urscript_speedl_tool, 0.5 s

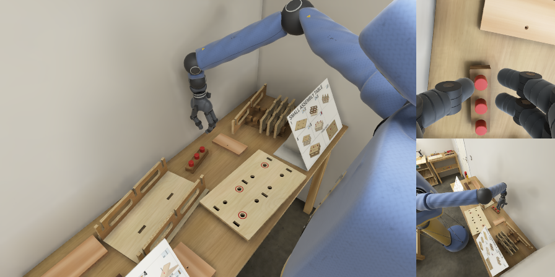R -63 921 1110, 7 100 -4, 85 -8 -53, 24, tips 0 -24 177, 15 22 178, -15 22 178. Base. Camera 1083, -3 67 74, 100 5 0

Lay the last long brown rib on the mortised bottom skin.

speedl(in_tool([0.232, 0.044, 0.001, 0.00, -0.01, 0.01]), a=5)
rq_move(214)
set_thumb([0.000, 0.000, 0.000])
set_index([0.000, 0.000, 0.000])
set_middle([0.000, 0.000, 0.000])
set_base([0.000, 0.000, 0.000])
